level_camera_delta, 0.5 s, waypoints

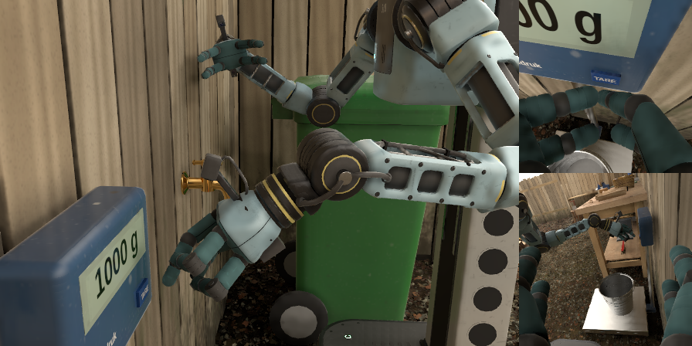R -60 46 1094, 12 7 -99, -97 23 -10, 112, tips 19 -66 131, 19 66 131, -19 66 131, -19 -66 131. L -97 264 506, -81 59 -9, -11 0 99, 0, tips 1 -1 132, 19 -13 106, -19 -13 105, -19 13 106. Camera 1018, 0 27 96, 100 0 0

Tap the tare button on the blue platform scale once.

R500500500500500500500 L474515497500500500500t500500500i500500500m500500500r500500500
